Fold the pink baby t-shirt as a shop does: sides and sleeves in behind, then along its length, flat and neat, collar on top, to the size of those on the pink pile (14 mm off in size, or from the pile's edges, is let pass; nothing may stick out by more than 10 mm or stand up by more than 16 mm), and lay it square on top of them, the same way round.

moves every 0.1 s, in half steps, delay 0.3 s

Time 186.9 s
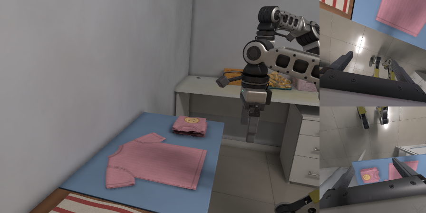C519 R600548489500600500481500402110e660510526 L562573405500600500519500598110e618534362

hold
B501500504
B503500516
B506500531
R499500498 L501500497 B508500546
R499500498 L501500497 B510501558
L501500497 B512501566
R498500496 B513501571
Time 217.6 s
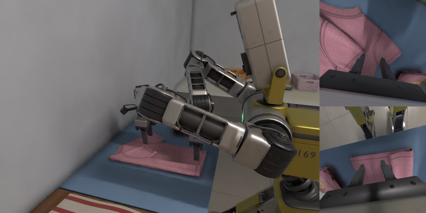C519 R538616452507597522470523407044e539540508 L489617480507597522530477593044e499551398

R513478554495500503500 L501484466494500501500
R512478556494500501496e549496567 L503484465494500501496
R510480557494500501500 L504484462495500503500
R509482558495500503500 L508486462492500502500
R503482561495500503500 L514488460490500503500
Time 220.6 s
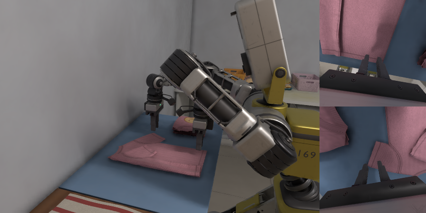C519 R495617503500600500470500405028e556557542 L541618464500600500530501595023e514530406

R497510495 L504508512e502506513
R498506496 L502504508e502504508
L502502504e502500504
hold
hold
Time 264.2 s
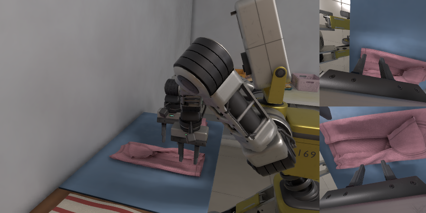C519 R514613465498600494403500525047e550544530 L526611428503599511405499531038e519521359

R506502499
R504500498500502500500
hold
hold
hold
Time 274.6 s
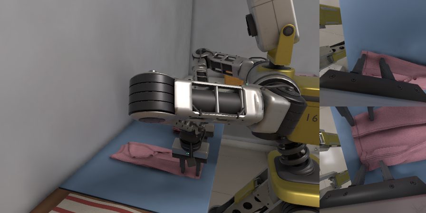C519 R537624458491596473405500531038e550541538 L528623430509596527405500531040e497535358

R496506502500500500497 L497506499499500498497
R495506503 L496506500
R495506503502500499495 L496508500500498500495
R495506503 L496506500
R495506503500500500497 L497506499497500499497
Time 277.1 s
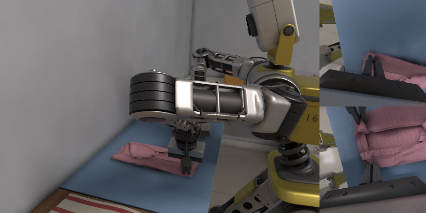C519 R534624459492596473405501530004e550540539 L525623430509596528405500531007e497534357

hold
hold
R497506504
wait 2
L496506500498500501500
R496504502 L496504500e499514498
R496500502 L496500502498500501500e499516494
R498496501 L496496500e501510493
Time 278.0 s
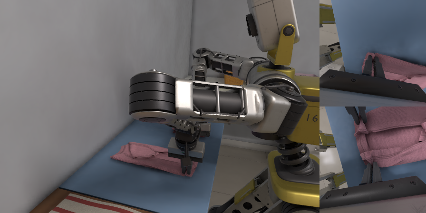C519 R534624459491596473405500531004e550541539 L525623430509596528405500531007e497534357

R498490501 L498490501e502502495
R498484501499500498500 L498486501
R498482501 L498482501
R496480502 L496480502
R495476503 L495476503499500498500
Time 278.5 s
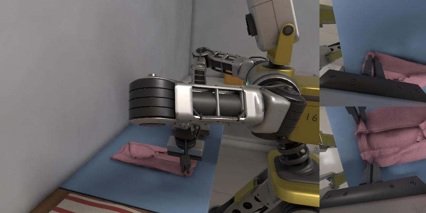C519 R533622460491596473405500531004e551539539 L525621431509596527405500531007e497536356

R494474501 L494474501
R492474502 L490474503
R488472504499500498500 L488472504
R485470505 L487472504
R485470505 L485470505499500498500
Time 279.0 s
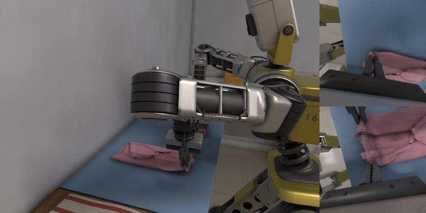C519 R532615460492596473405501531004e552535540 L523615431509596526405501531007e498532354

R480470505 L481470507
R477470507501500497500 L478470509
R473470509 L473470509
R471472510 L471472510499500498500e504486500
R467472510e504486500 L468472511e503486501
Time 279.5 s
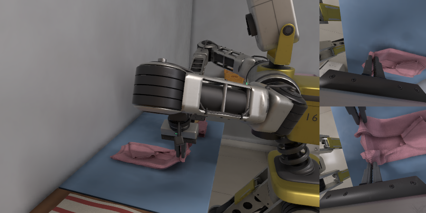C519 R527607462493596473405502531004e555531541 L518607433510596526405502531007e500528352

R465474511499500498500e502488499 L465474511499500498500e501492502
R461476512e499492498 L461476512e499496503
R460480513 L460480513e498498505
R457482512 L458484514499500498500e496498511
R455484513499500498500 L453486514
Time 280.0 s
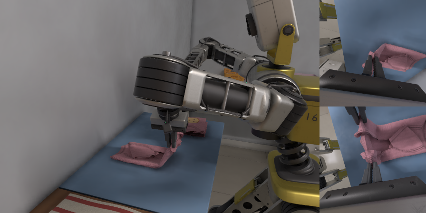C519 R518600465495596472405504531004e555528541 L510599436512596526405503531007e500526353

R453488514 L452488515
R454494516 L453492517
R453498514500500500500 L454496516499500498500
R452500515 L453500514
R452504515499500498500 L453506514
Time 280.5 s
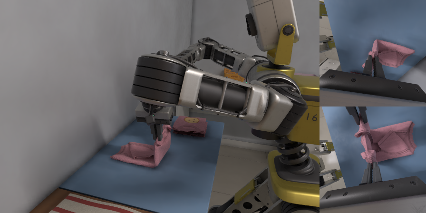C519 R506596468496596472405505531004e553529539 L498596440513596525405504531007e499526356

R454506516 L453508514502500499500
R456510515 L456510515501500497500
R460514513500500500500 L458514514
R461516512499500498500 L460518513
R463518511 L463520511
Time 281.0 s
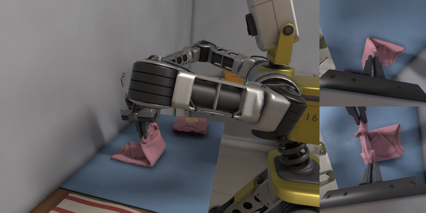C519 R494597473497596471405506530004e549533536 L485597444515596525405506531007e496530362

R465522511 L467522510499500498500e493512526
R470524511 L469522509
R473524509500500500500 L473524509
R477524507499500498500 L477526507
R479524506 L479526506500500500500
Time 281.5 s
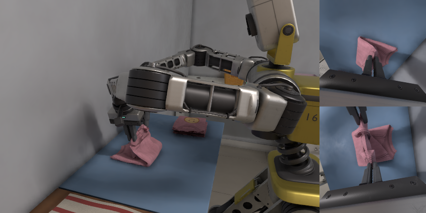C519 R485602476498596471405507530004e544537532 L476602447516596524405508531007e494534368

R483526506 L481526507
R485526505 L485524505
R488524504502500499500 L488524504499500498500
R490522503501502497500 L490522503
R493522504e493504490 L493522504
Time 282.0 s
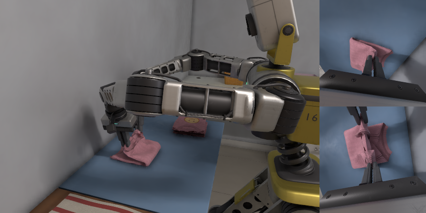C519 R479609477499595470405508530004e541542529 L470609449516596524405508531007e493539373

R495522503e494504492 L495520503
R496518502e496510496 L496518500
R498516501e496512497 L497516499
R498514501 L498516501
R497510499 L498512501
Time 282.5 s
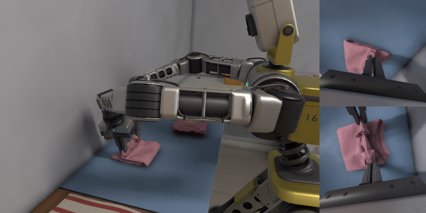C519 R478615478500596471405509531004e540544527 L469615449517596524405509531007e493542375

R500510500499498498500 L500510500499500498500
R500506500 L500506500
L500504500
R500502500
hold
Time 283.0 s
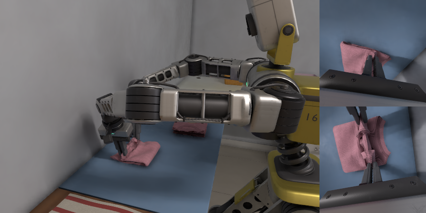C519 R477618478501595470405510530004e539546526 L468618449518595524405510531007e493544376

R500500500 L500500500
hold
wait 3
R502498499 L502498499
R502496499 L502496499
R502494499499502498500 L504494498499500498500
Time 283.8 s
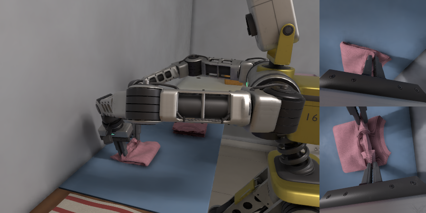C519 R477618478501595470405510530004e539547526 L468618449518595524405510531007e493544376

R504492498 L504492500
R505492497499500498500 L506492499501500497500
R507492496499500498500 L508492498501500497500
R508494498498500496500 L507494496
R510496497 L510496497498498496500
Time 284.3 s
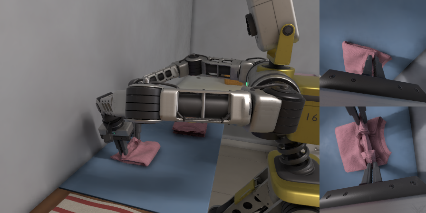C519 R478616478501595470406511531004e539546526 L469616449519595524406511531007e493543376

R512500496498500496500 L512498496
R515500495 L515500495498500496500
R518500496498500496500 L515500495
R516500497 L515500495501500497500
R512500496499500498500 L512500496501500497500
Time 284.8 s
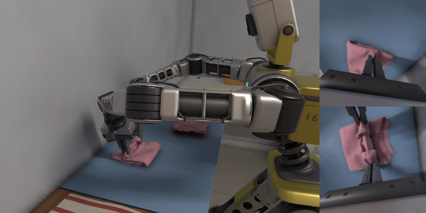C519 R481615477504595469406514531004e540545528 L472615448521595523406514530007e493543374

R505502497
L503502501
R500506500 L500506500
R498508501 L500508500
R496510502501500502500 L498510501499500503500
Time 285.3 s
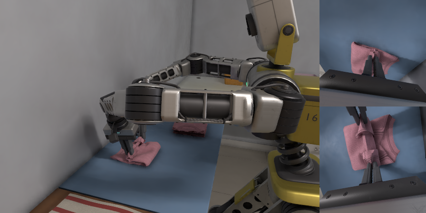C519 R483615476505595468406515531004e541545529 L475615447523595523406515530007e493543373

R495510503 L496510502
R494508501 L495510503
R494508501 L494508501
L496506500
R498502501
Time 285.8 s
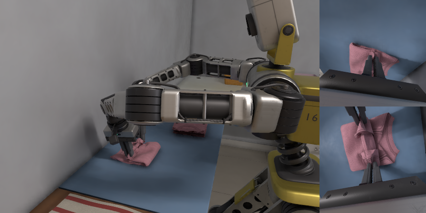C519 R482618476504595468406514531004e541546528 L474618448522595523406514530007e493544373

hold
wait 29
R500498500 L498498501
R498494501 L498494501501500502500
R496486502501500502500 L498486501
R496478502 L496480502
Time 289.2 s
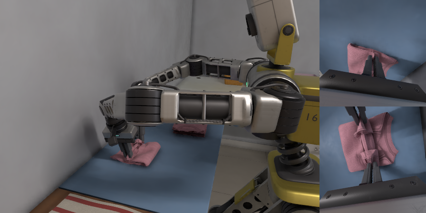C519 R482618476504595468406514531004e540547528 L473618447522595523406514530007e493544374

R496472502501500502500 L496472502501500502500
R498470501 L496468502
R500466500501500502500 L497464499501500502500e503472496
R500462500 L500462500501500502500e504474494
R504460498501500502500 L505460497e504478489
